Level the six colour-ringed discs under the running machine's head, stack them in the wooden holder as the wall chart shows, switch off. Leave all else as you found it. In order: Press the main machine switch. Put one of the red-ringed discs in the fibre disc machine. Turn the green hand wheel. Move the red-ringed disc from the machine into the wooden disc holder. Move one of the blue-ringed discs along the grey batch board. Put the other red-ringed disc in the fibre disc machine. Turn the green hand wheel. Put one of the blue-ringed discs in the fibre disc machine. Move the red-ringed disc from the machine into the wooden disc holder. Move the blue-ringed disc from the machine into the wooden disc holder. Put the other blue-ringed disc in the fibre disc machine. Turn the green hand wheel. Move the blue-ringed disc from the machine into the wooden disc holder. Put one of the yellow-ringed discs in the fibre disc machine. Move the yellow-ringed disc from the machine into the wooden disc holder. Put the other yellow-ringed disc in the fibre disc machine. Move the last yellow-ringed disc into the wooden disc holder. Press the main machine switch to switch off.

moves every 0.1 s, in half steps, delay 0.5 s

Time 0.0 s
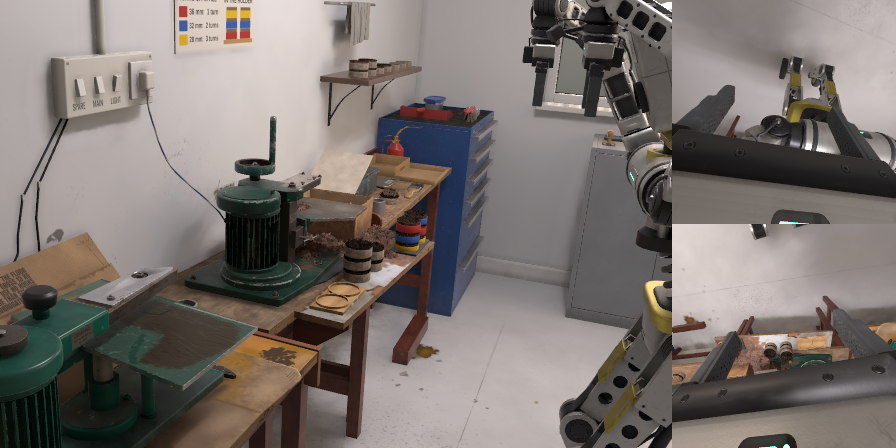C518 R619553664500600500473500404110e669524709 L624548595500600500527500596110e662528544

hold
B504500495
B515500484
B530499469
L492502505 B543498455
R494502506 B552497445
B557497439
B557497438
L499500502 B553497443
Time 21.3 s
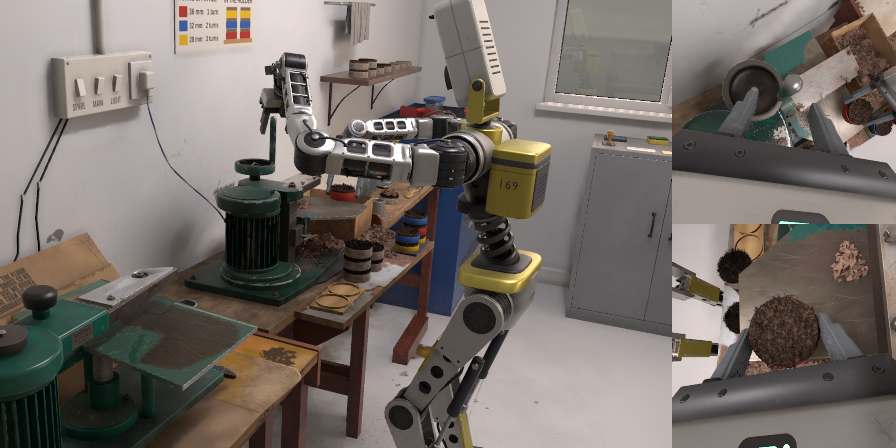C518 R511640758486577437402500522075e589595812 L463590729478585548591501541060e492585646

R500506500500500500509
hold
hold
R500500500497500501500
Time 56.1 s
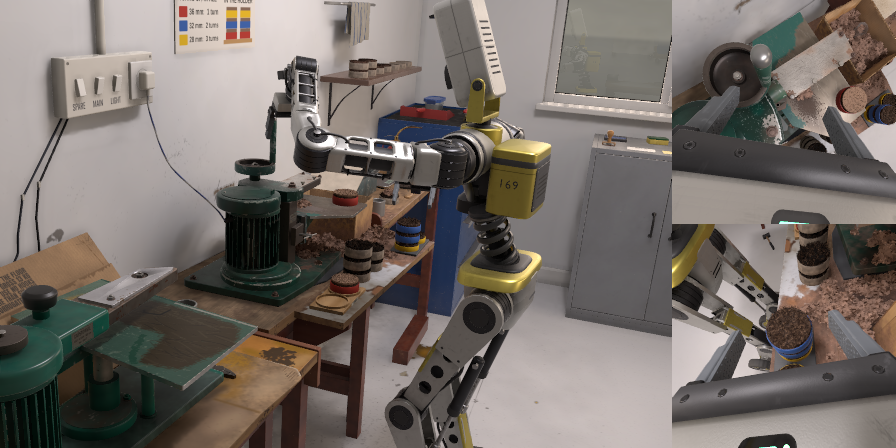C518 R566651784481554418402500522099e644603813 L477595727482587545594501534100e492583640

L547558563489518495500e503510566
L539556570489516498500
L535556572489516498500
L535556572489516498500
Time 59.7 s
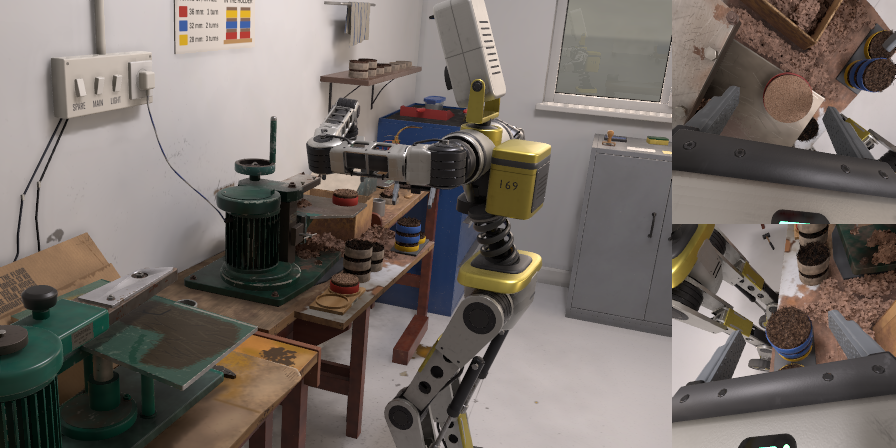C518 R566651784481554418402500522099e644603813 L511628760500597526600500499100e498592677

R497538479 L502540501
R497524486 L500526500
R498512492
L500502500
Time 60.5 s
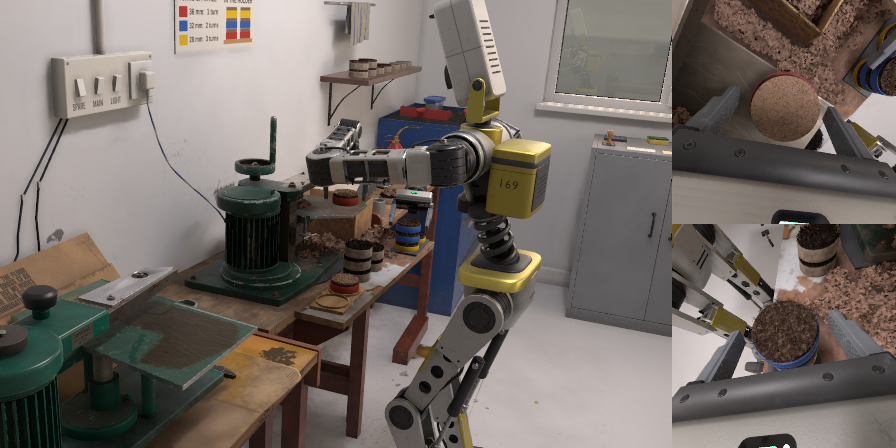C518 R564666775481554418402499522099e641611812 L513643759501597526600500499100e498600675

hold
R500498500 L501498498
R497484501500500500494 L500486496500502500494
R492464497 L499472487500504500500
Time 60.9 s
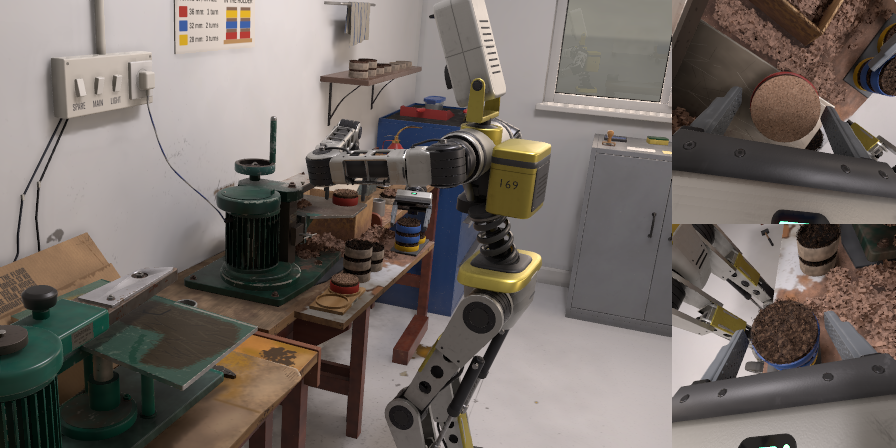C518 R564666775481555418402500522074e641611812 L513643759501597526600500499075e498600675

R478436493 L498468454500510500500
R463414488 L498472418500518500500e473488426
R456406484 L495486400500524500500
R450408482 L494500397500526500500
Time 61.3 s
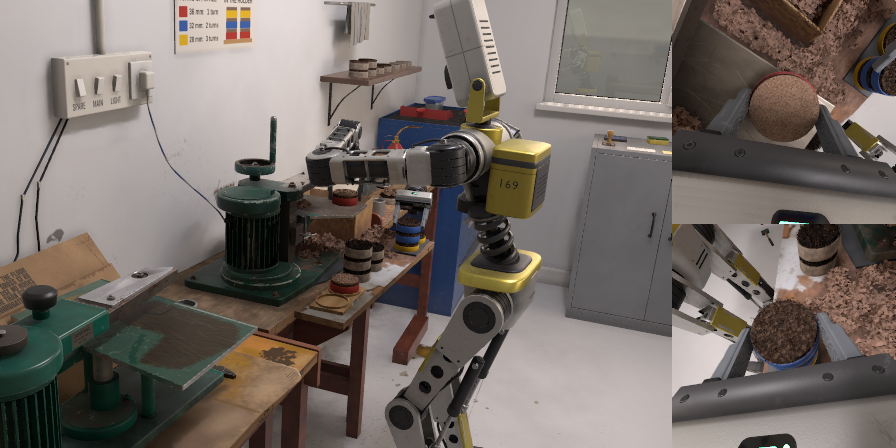C518 R564665775481555418403500522074e641610812 L514642759501597526600500498075e498600675

R437424479 L496506395498524499500
R425442473 L496508395498524499500
R411470469 L494508397498524499500
R402492468 L496512395498524499500
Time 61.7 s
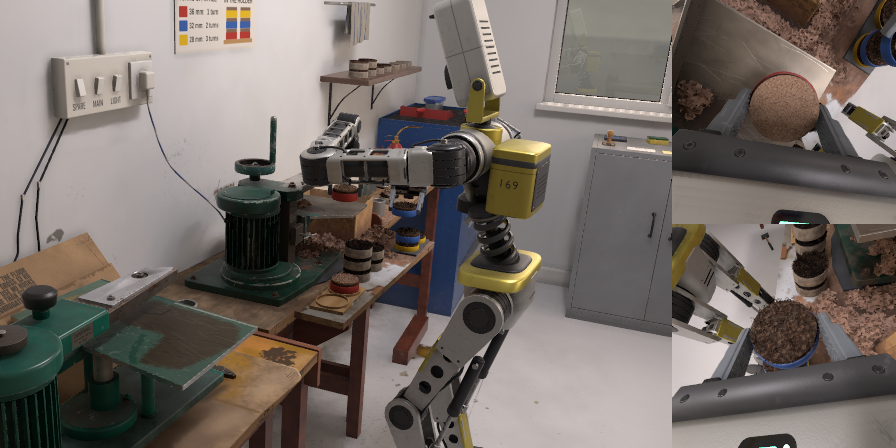C518 R557648773481555419402500522074e638609813 L513636744503596526599500486075e493598661

R400504467 L496516395498522499500
R401508466 L496518398500520500500
R401508466 L496520398500520500500e541488391
R408508470 L496520398498518499500
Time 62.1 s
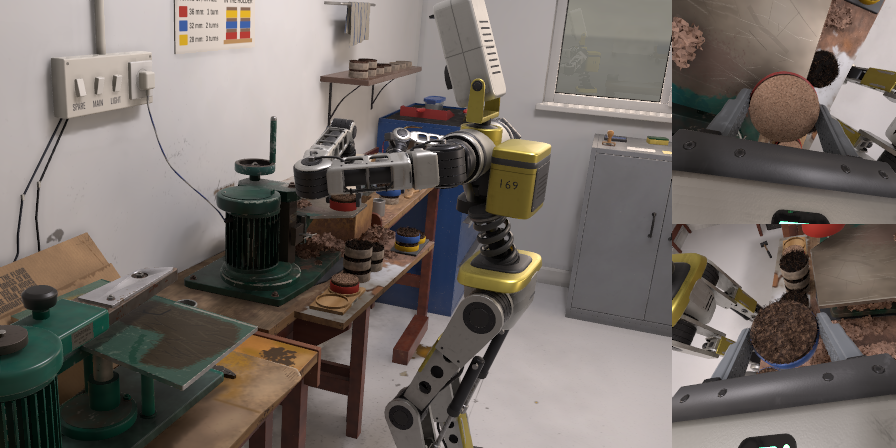C518 R540635768482555418402500522074e622616814 L512637721508596525595500468075e493600638

R442506482 L495522400498518499500
R482504495 L495528404500520500500
L496548417500520500500
L497570434499520502500
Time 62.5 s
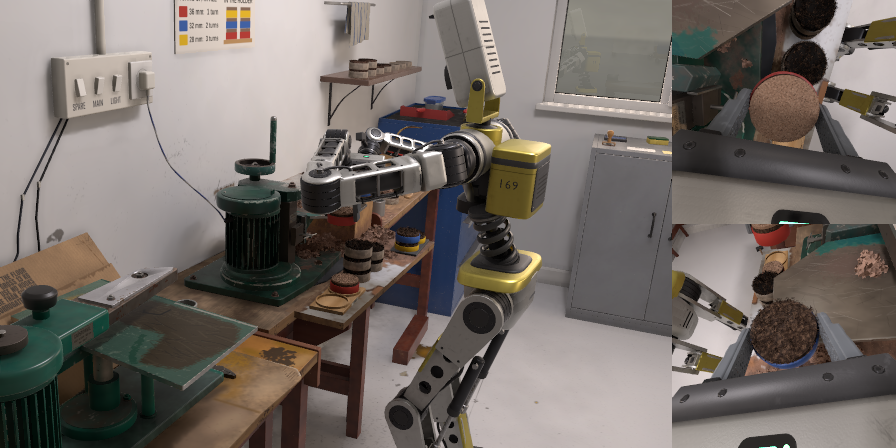C518 R518636760482554418402501522074e599621809 L511641698512596523588500453075e500600614

L497588456499518502500
L500590474500516500500
L500558488500510500500
hold
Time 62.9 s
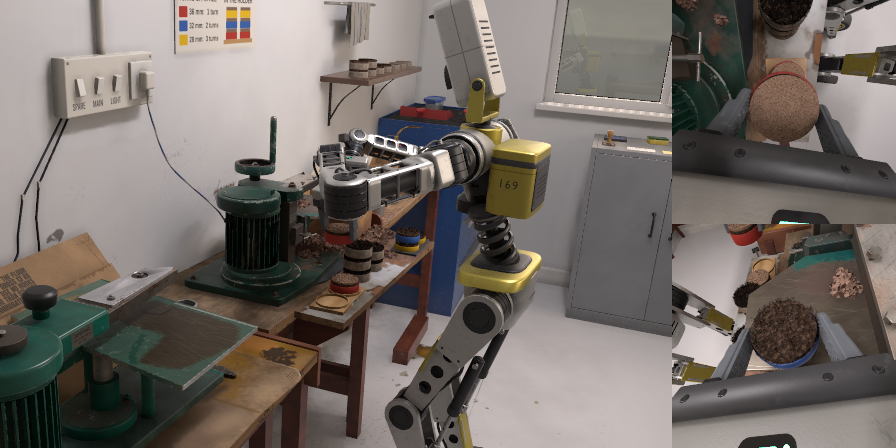C518 R511637758481555418402500522074e592621806 L510649677516596521581500441075e513596594

L500500500
hold
hold
hold
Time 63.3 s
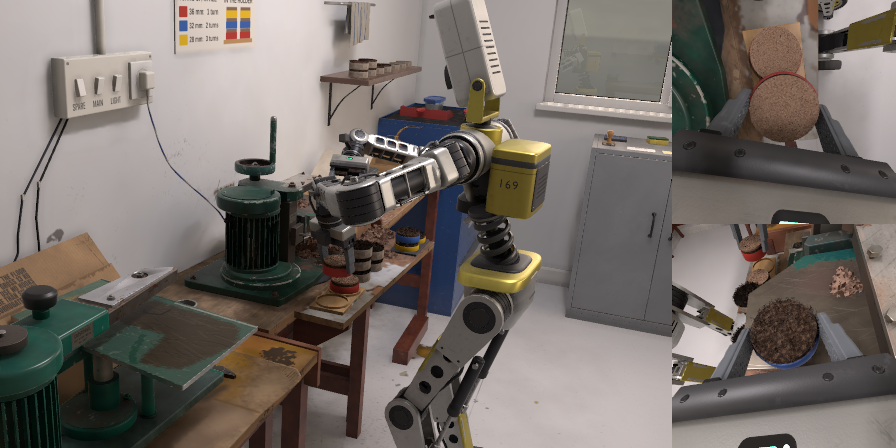C518 R511637758481555418402500522074e592621806 L510666671518596519573500432075e517598591

hold
R502500501
hold
hold
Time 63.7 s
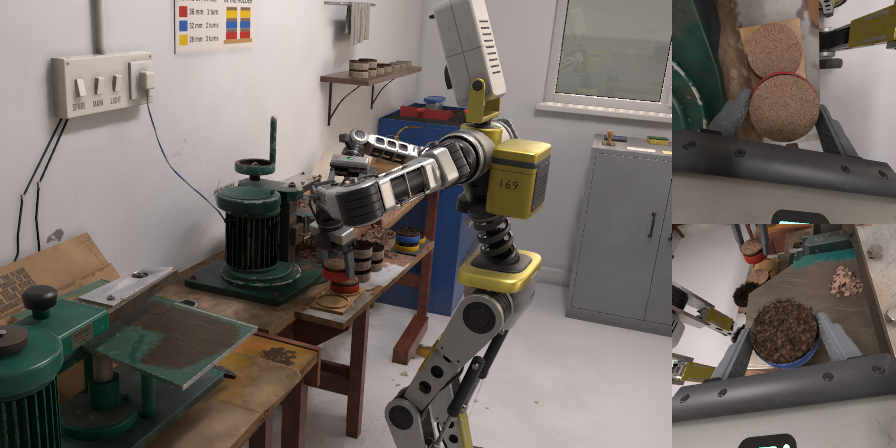C518 R511637758481555418402500522074e592621806 L510666671518597519573500432075e517598591

hold
hold
hold
hold
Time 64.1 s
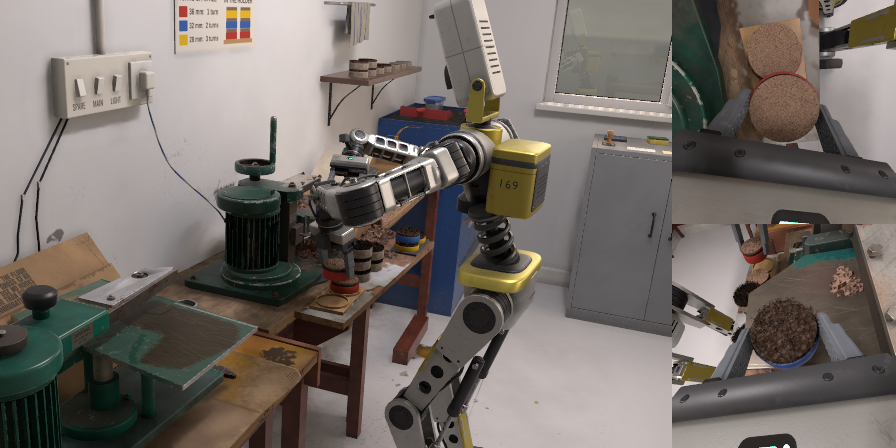C518 R511637758481555418402500522074e592621806 L510666671518597519573500432075e517598591

hold
hold
hold
hold
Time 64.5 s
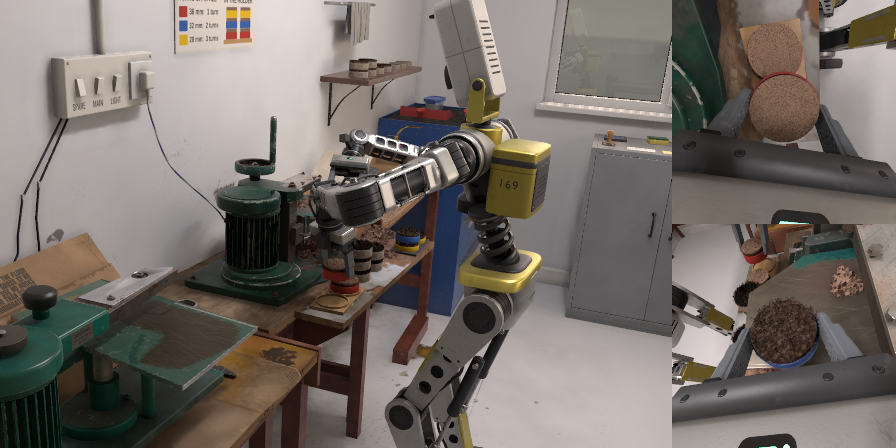C518 R511637758481555418402500522074e592621806 L510666671518597519573500432075e517598591

hold
hold
hold
hold
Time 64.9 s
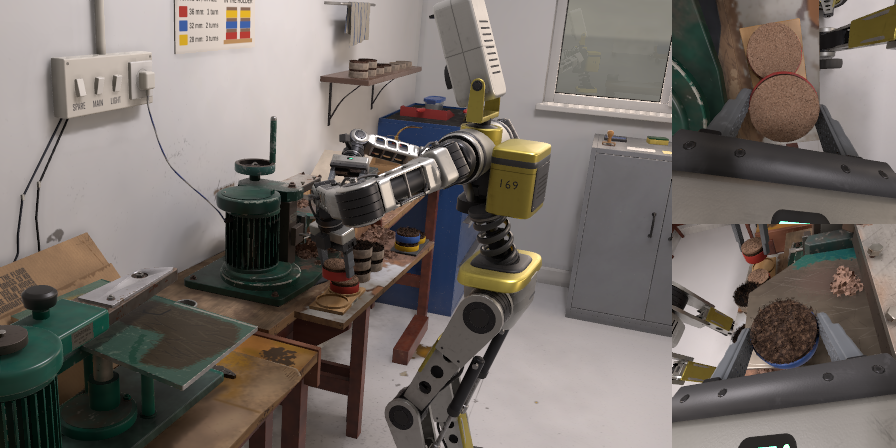C518 R511637758481555418402500522074e592621806 L510666671518597519573500432075e517598591

hold
hold
hold
hold
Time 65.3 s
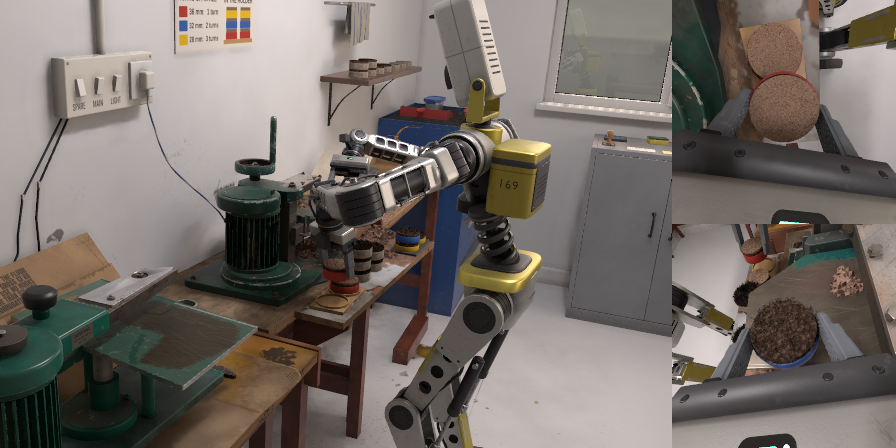C518 R511637758481555418402500522074e592621806 L510666671518597519573500432075e517598591

hold
hold
R500506500 L492508476
R500512500 L485520457
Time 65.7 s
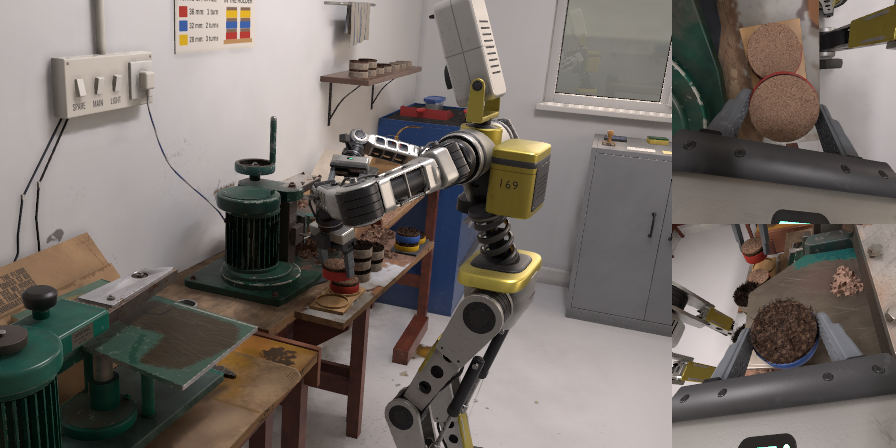C518 R511637758481555418402500522074e592621806 L510666671518597519573500432075e517598591

R500514500 L490536467
R500514500 L498548489
R500516500 L498554499
R500514500 L500552500
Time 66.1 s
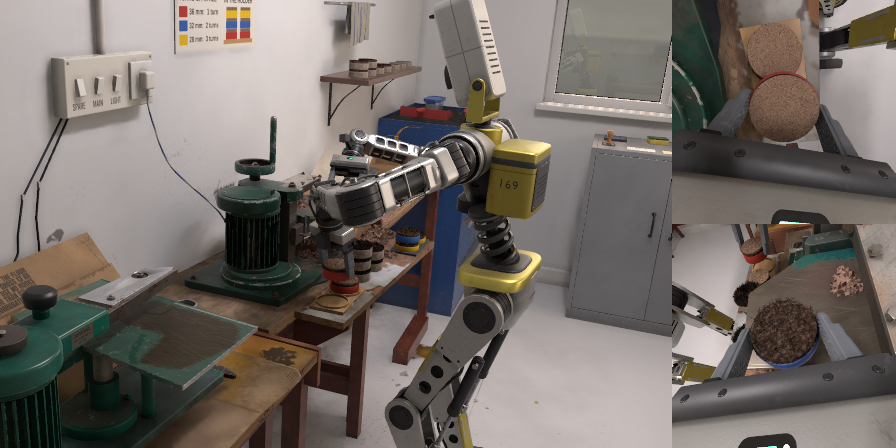C518 R511638758481555418402500522074e592621806 L509666669517597519573500432075e518598590

R500510500 L500534500
R499508502 L500514500
hold
R500502500 L500500500
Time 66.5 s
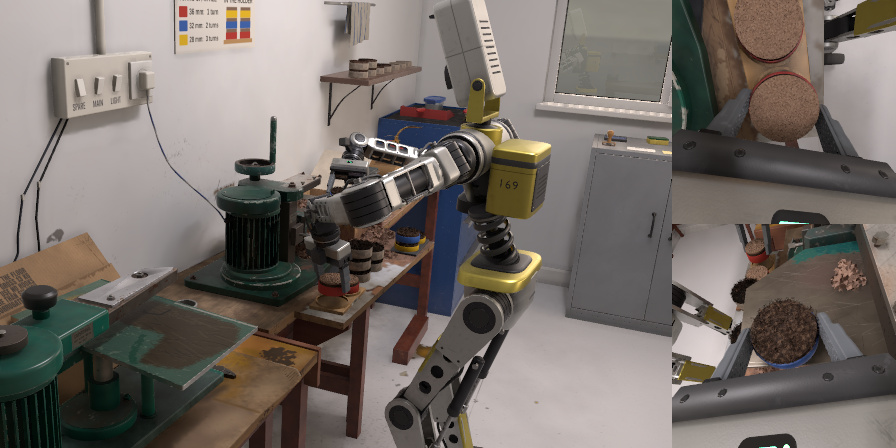C518 R511641758482555418402500522074e593623805 L507676664518597519573500432075e519599589

hold
hold
hold
hold
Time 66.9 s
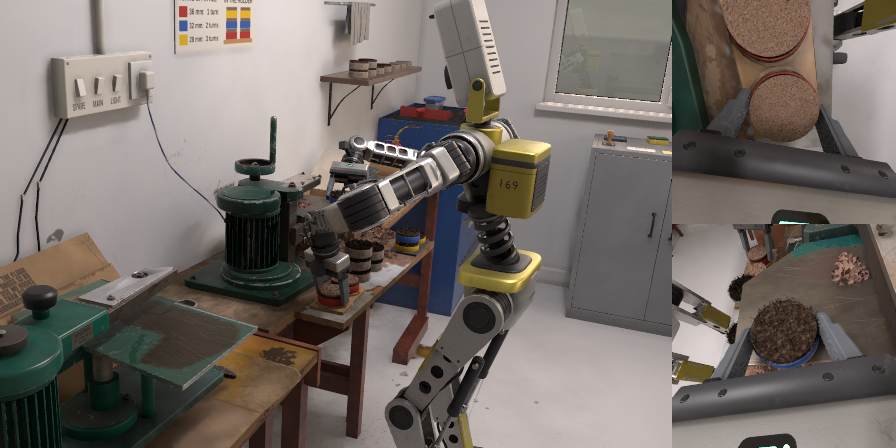C518 R511643758481555418402500522074e593623805 L507681664518597519573500432075e518600590

hold
hold
hold
hold
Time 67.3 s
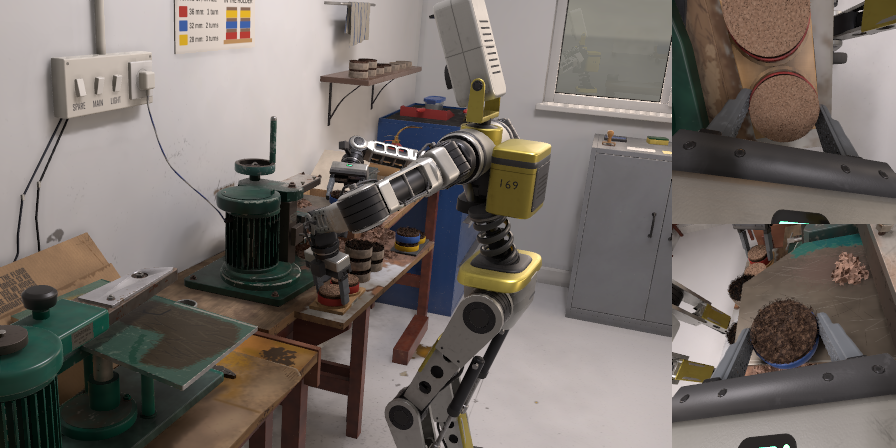C518 R511643758481555418402500522074e593623805 L507681664518597519573500432075e518601590

hold
hold
hold
hold
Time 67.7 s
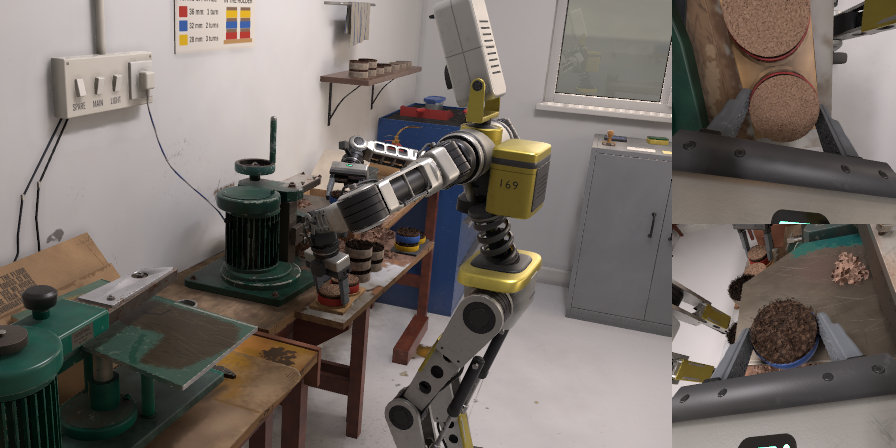C518 R511643758481555418402500522074e593623805 L507681664518597519573500432075e518601590

hold
R500502500500500500510 L500500500500500500525
hold
hold
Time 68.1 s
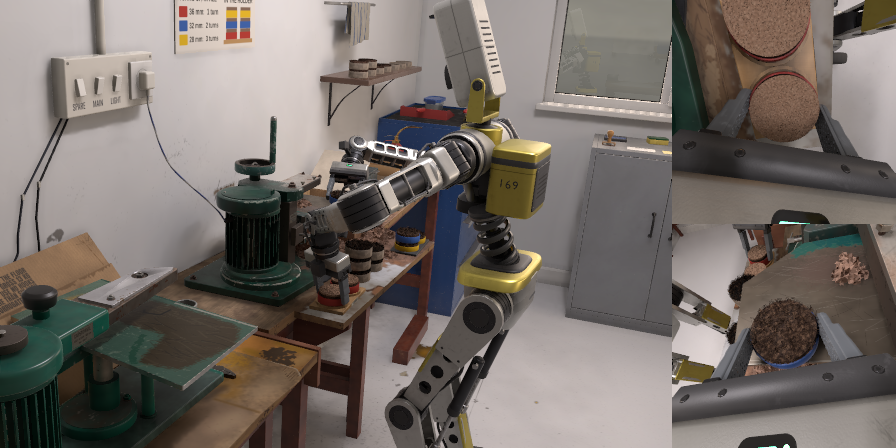C518 R511643758481555418402500522074e593623805 L507681664518597519573500432075e518601590

hold
R500498500499500502500 L500498500
R499498497486500503500 L501468503
R499498497472500506500 L500428504
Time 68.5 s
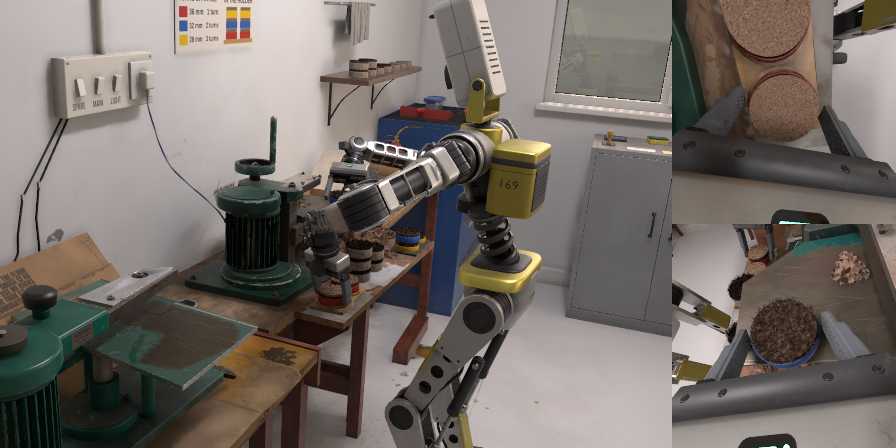C518 R511643758482555418402500522084e593623805 L507681664518597519573500432100e518601590

R499498497464500508500 L501408510
R499498497463500510500 L501408517
R499500497464500508500e504526483 L501410524
R499500497464500508500 L502410530
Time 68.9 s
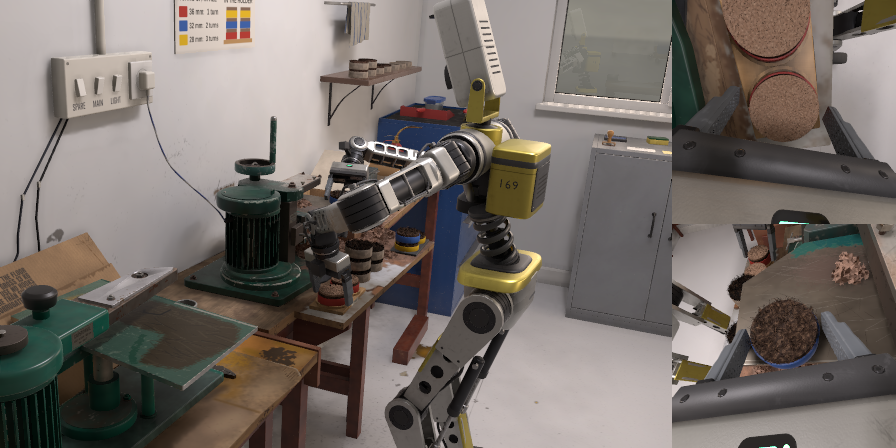C518 R511643758481551416402500522084e593624805 L507678665518597519573500432100e519600590

R498500496464500508500 L503410533
R498500496464500508500 L501412532e470490528
R491500499475504506500 L500442522
R479500503492508502500 L501480510
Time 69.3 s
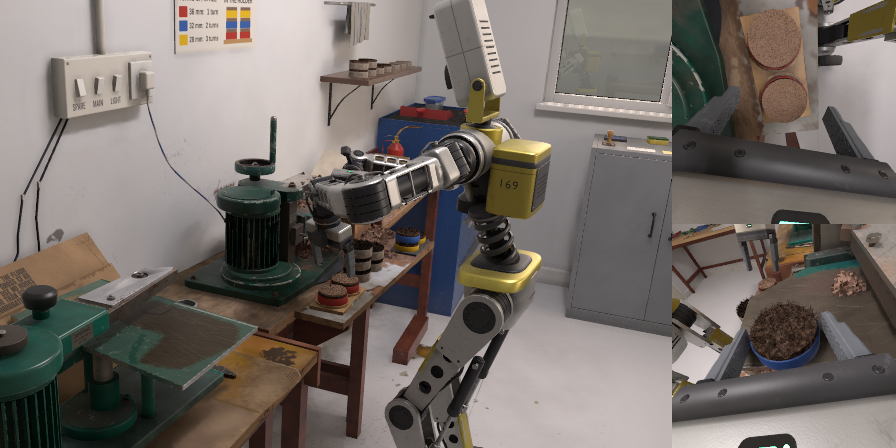C518 R511642757478525406402500522084e595631801 L508658668517597519573500432100e519595589

R459498509500516500500
R437498517500526500500
R431502523500530500500
R431502527500530500500
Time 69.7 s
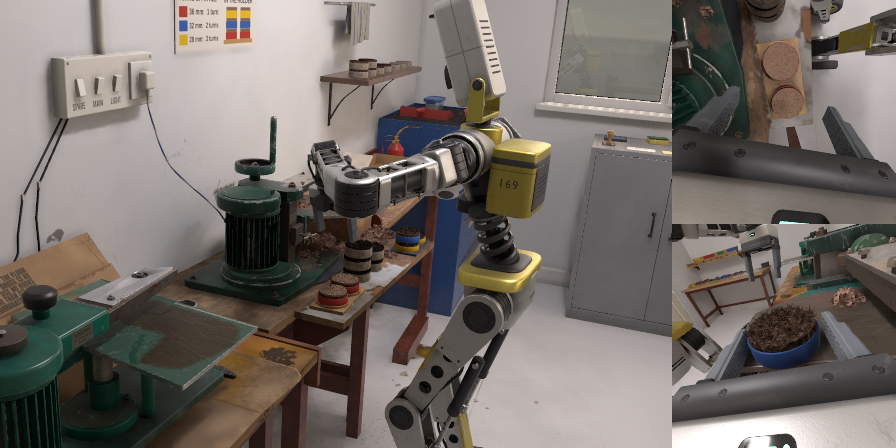C518 R510643757477500403403500523084e593636795 L508640674517597519573500432100e514594593

R433500531500528500500
R435500535500528500500
R438500539501530498500
R442500539501528498500
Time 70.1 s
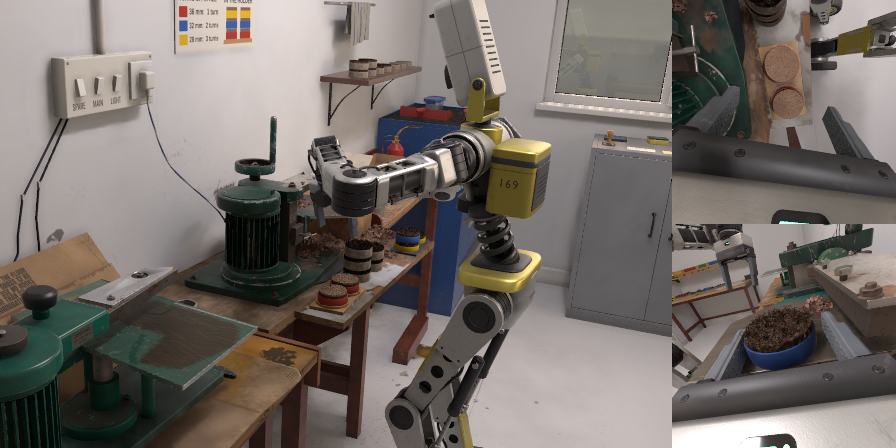C518 R498642760461500408408500539084e590637793 L508640675518597519573500432100e513594594

R482500510500508500500
R535500470500484500500e518506509
R566500452500472500500e531510515
R573502452500468500500e526508512 L500498500
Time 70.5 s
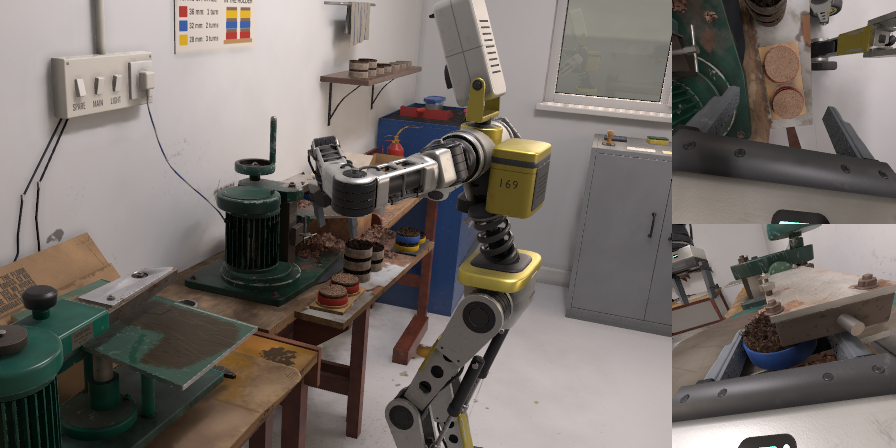C518 R484642768442500419419500558084e584635791 L508640675518597519573500432100e514594594

R575500457500466500500
R576500463500466500500
R578500467500468500500
R577498476500470500515 L501500503
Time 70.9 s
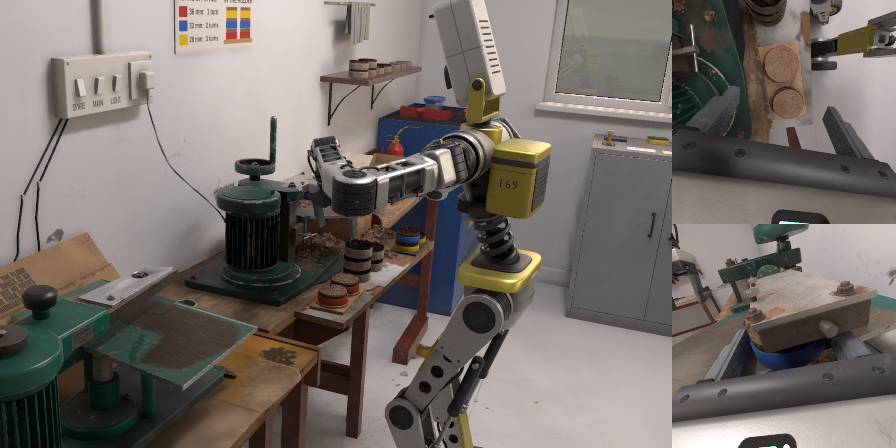C518 R488642764447500415415500553084e587636792 L508640675518597519573500432100e514594594

R555478507507480500500 L502490537500490500500
R530454543517492496500 L503480580500478500500
R540464556520498494500 L503476604500474500500
R569492548520500494500 L505476608500474500500e437506602
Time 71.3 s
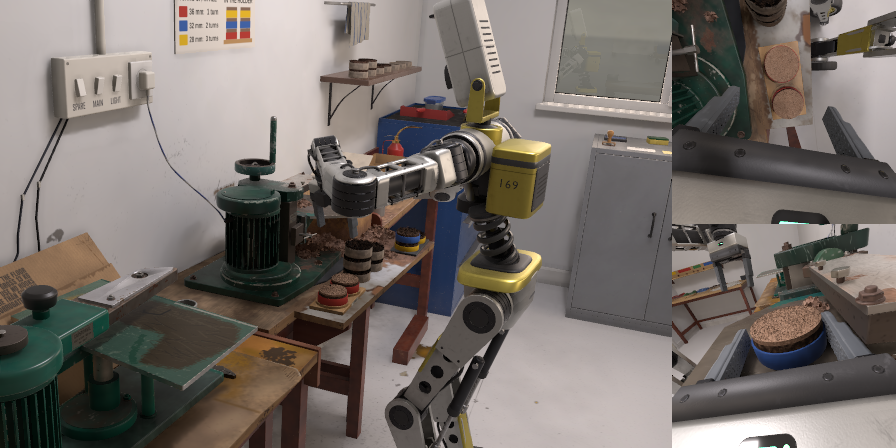C518 R504642756469500405405500531084e592637794 L508640674518597519573500432100e514594594

R587508539519500496500 L506478606500472500500e447498606
R592512535521500497500 L505482608500472500500e456496610
R592516535519498496500e589462531 L505486608500472500500
R591516536519498496500e588454525 L505488608500472500500
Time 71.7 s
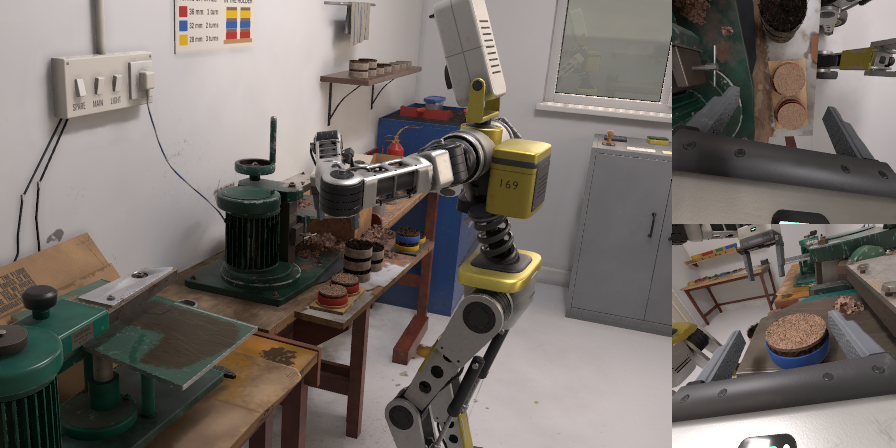C518 R515636762478511403403500522099e598632801 L508637689515597521581500442100e504597607

R591518536519500496500 L505488608502474501500
R591524536520500494500 L505490608502474501500
R583540534520498494500 L503490606502472501500
R571558533522498495500 L503492606500472500500
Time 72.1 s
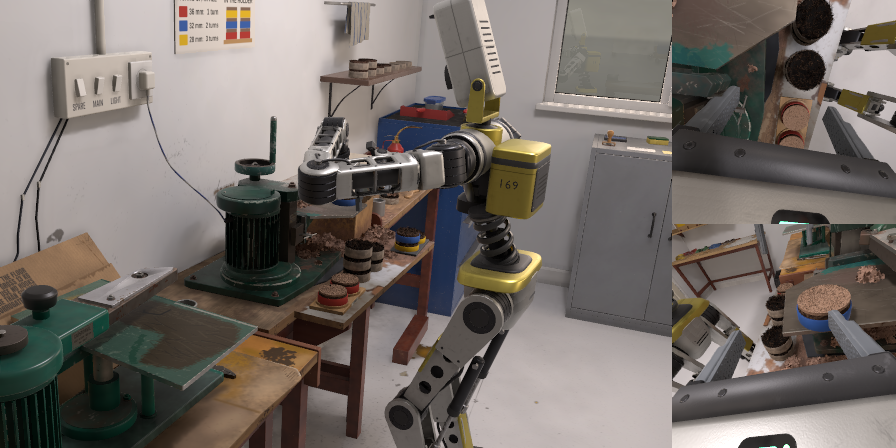C518 R535639770478527406403500523099e618626809 L510633713511597523592500460100e493596631

R562574533521500497500 L502492608500472500500
R554578530519500496500 L504492605502474501500
R535554520512498496500 L504494569502482501500
R512520508 L498498525
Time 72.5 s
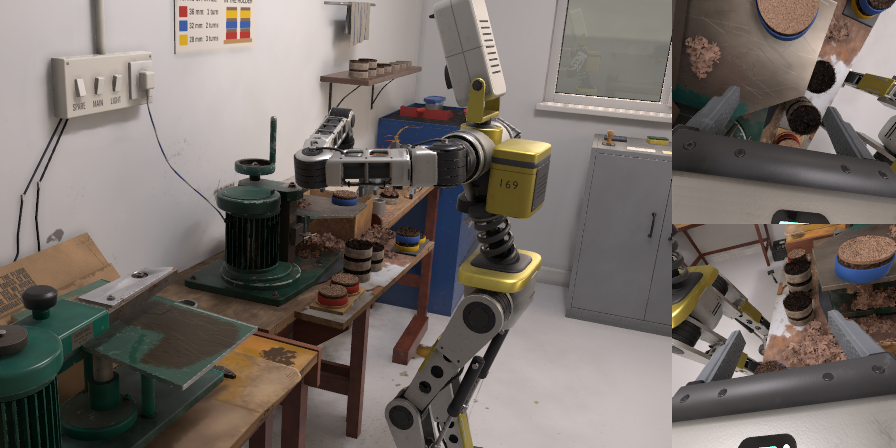C518 R555645778480542411403500523099e636615812 L511630737505597525598500480100e492594655

R500504500503500499500
hold
hold
L500500500
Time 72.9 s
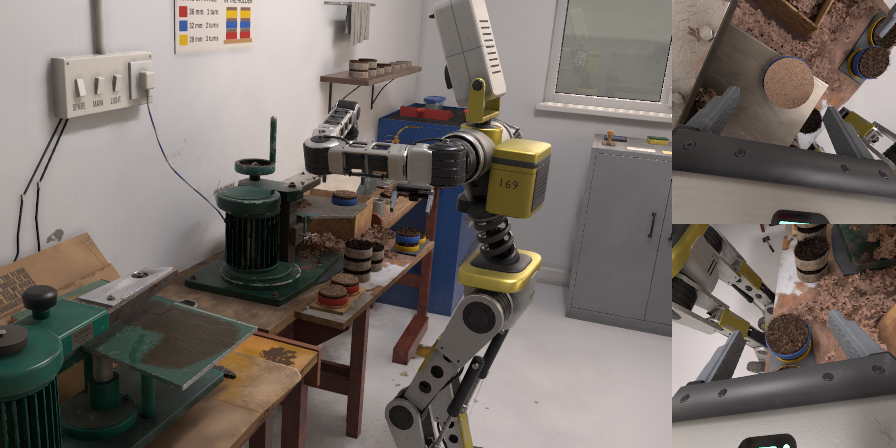C518 R566658784481553418403500522099e643610812 L512629757501597525600500497100e496592672

R500498500
L500500500
hold
hold
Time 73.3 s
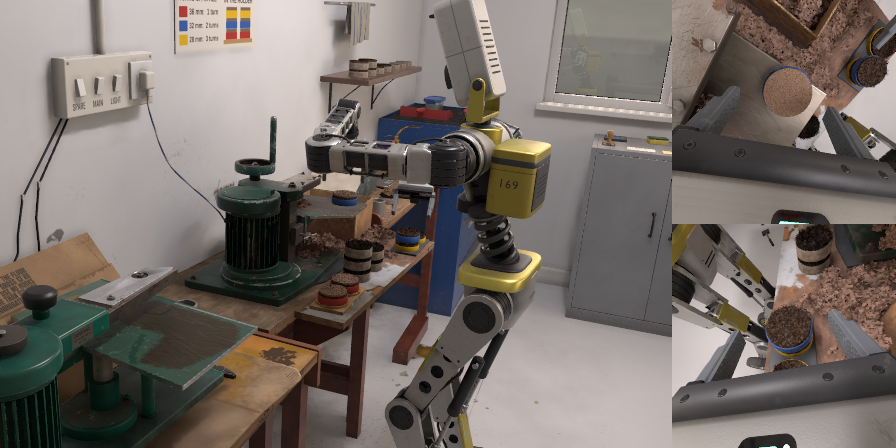C518 R566660784481555418402500522099e643609812 L512629758500597525600500499100e497592675

hold
hold
hold
hold
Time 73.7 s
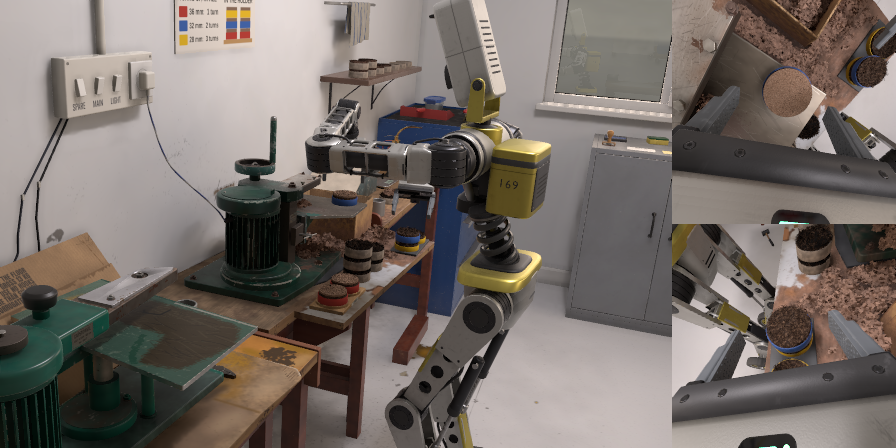C518 R566659784481555418402500522099e643609812 L512629758500597526600500499100e497592675

hold
hold
hold
hold
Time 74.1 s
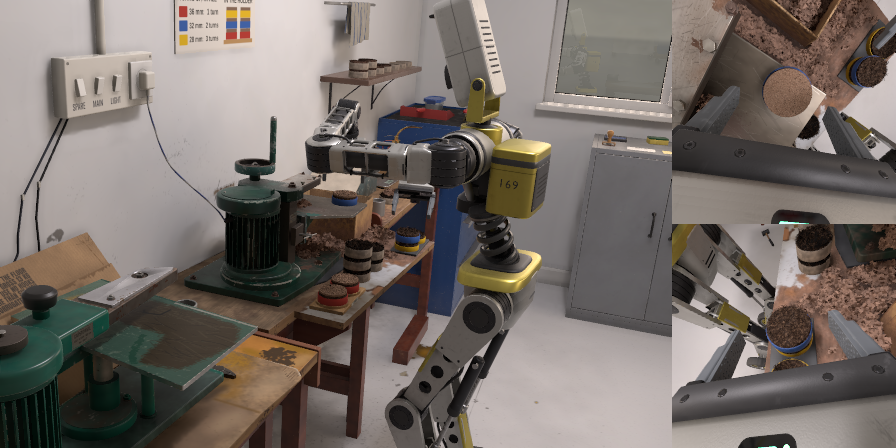C518 R566659784481555418402500522099e643609812 L512629758500597526600500499100e497592675

hold
hold
hold
hold
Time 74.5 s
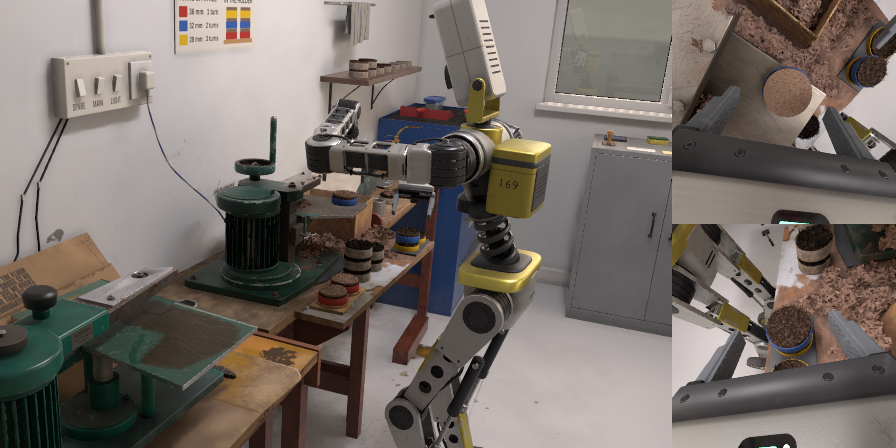C518 R566659784481555418402500522099e643609812 L512629758500597526600500499100e497592675

hold
R495528485 L506526509
R493554470 L512550515
R494558465 L509558513
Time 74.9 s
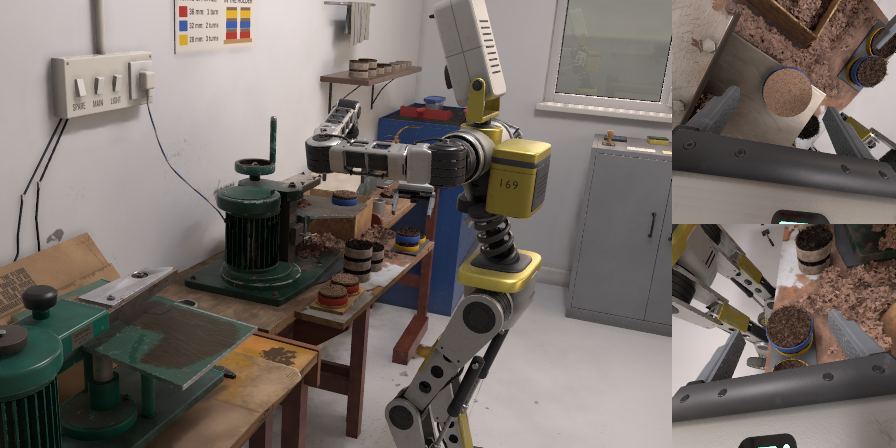C518 R566659784481555418402500522099e643609812 L512629758500597526600500499100e497592675

R493550470 L502554504e500522496
R495538478 L500540500
R497524486 L498526499
R498512492 L500512500
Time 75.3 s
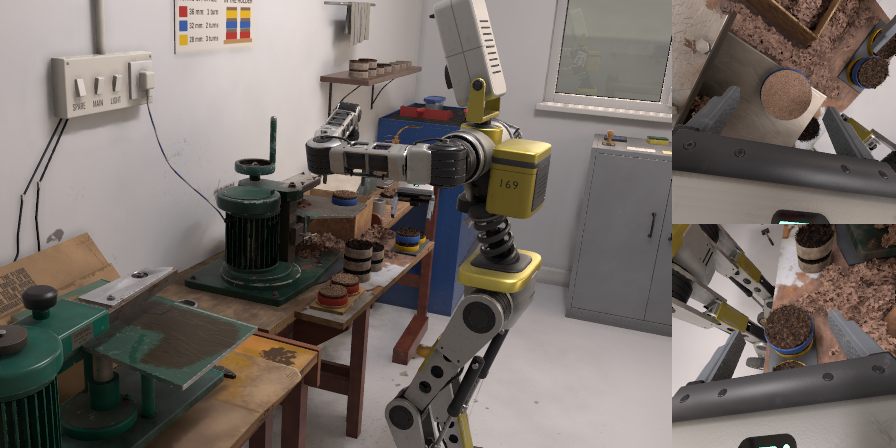C518 R565665781482555418402500522099e642613811 L513634759500597526600500499100e498594676

L501504498
hold
R500500500500500500471 L500500500500500500471
hold
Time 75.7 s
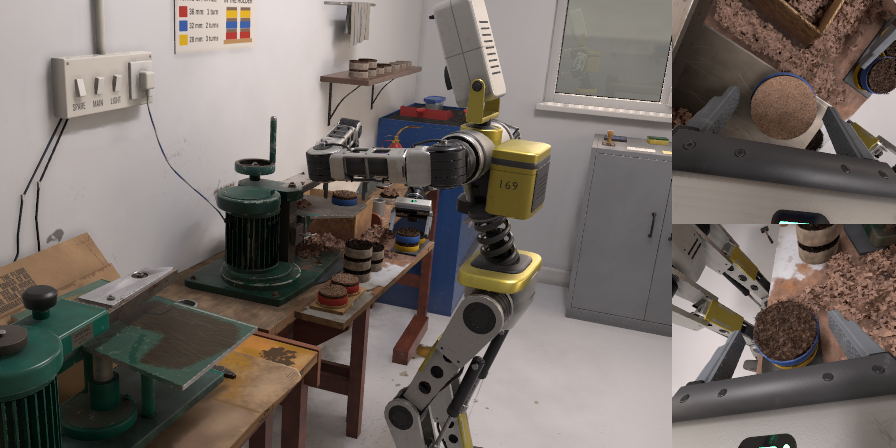C518 R564674776481555418402500522099e641618809 L513643760500597526600500499100e498598676

hold
hold
R500496500 L500498500
R500484500500500500494 L500484496500502500494
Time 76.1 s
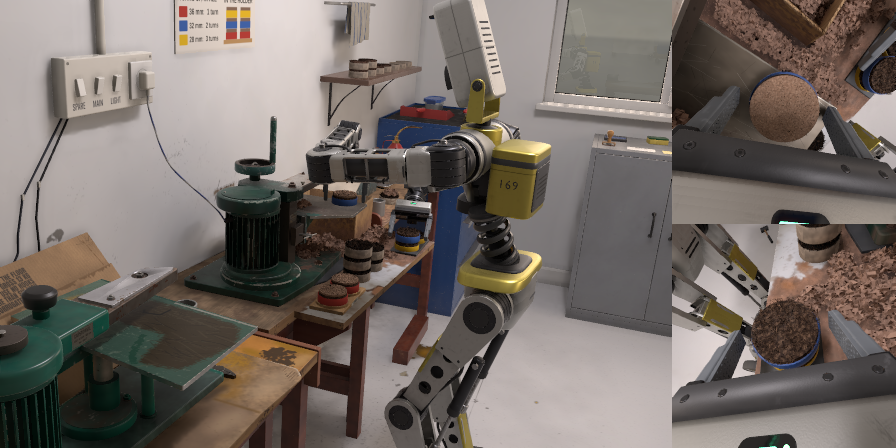C518 R564674775481555418402500522091e641619809 L513644760500597526600500499094e498599676

R496468500 L501470484500504500500
R483442496 L500468448500514500500
R472416492 L501476413501524498500
R467406489 L502488397501530498500
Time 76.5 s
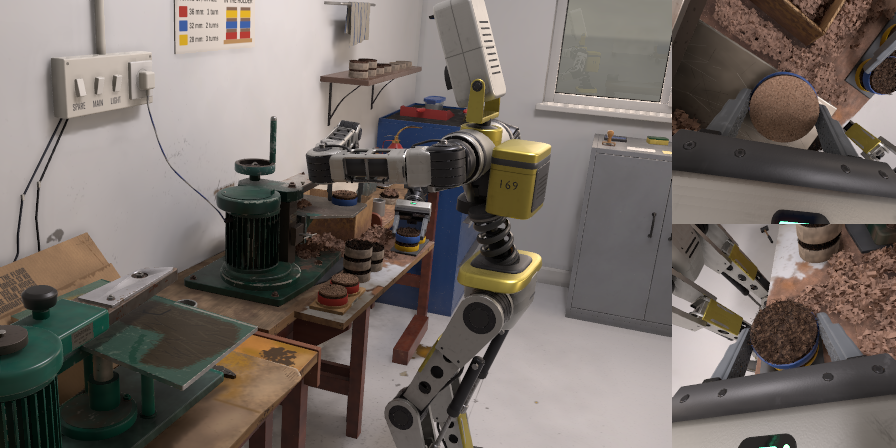C518 R564674775481555418402500522074e641619809 L513644760500597526600500499075e498599676

R468406487 L505500392498532499500
R464408489 L505506392497530501500e490506396
R458414485 L503508391500530500500e498500395
R440430479 L503514391498530499500
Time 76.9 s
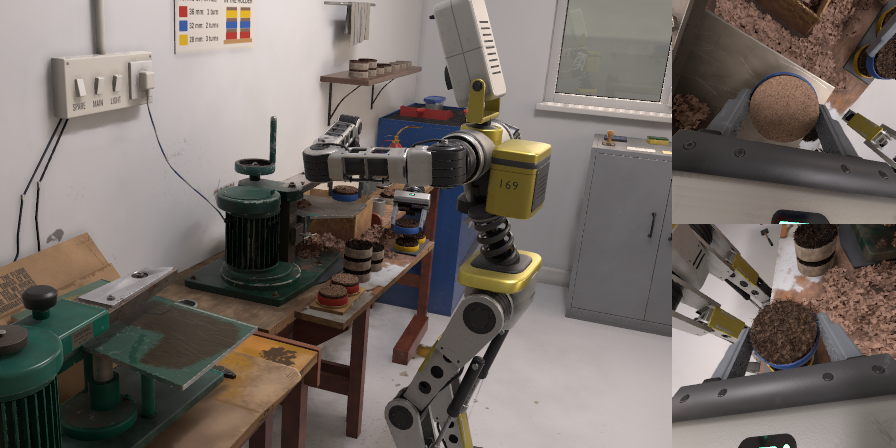C518 R561662774481555418402500522074e641615811 L513638749503596526599500488075e494597666

R423450475 L502520392498528499500
R413476473 L501524394498524499500
R408496470 L503530395498522499500
R406506469 L504540401500524500500
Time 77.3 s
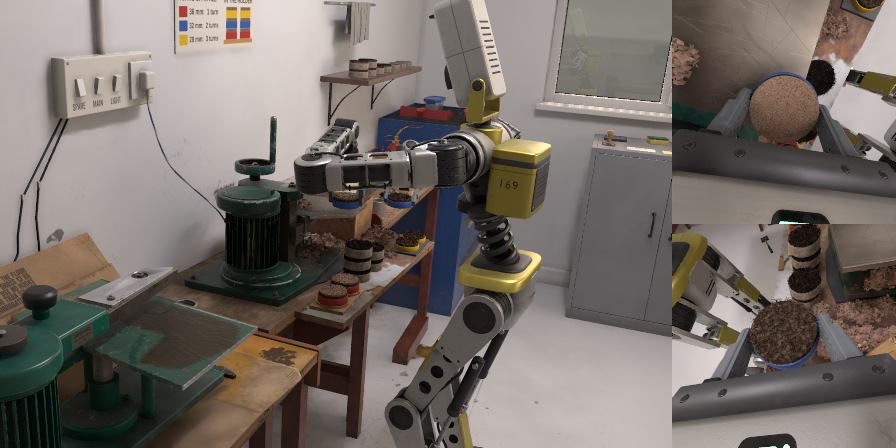C518 R552642772482555418402500522074e635614813 L514638725508596525594501466075e492598643

R406508469 L503552409500524500500
R405508470 L503572428498524499500
R411508472 L501582451498524499500
R444506483 L500554474500514500500
